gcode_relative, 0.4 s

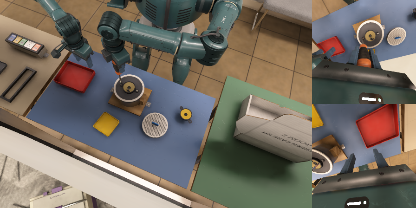R 300 -327 157, -1 0 -100, -38 -93 1, 54. L 354 -148 253, 0 0 -100, 71 70 0, 29. Base. Camera 754 24 903, -39 -1 -92, -16 99 5

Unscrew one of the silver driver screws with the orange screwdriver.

T2 G91 G1 X-3.7 Y-2.7 Z0.0 A0.6 B-0.2 C44.6 S0.0
